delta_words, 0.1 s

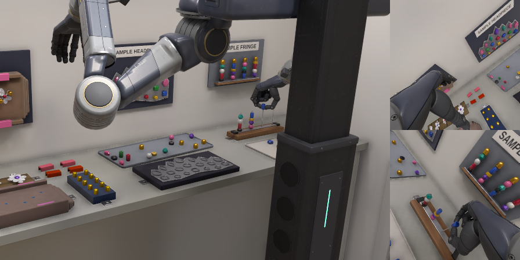R 276 527 1889, -5 100 3, -88 -6 48, 2, tips 18 34 106, 19 57 108, 6 44 65, -10 42 57, -22 41 52. L -284 285 1377, 0 100 0, 57 0 -82, 96, tips 15 12 123, 21 -106 124, 4 -106 125, -13 -107 122, -28 -104 102. Base. Camera 1434, 2 31 95, 100 -6 0

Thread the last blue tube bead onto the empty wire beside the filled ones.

R down 16 close 2t501503498i501496498m500500500r500500500l500500500 L tipaway 0
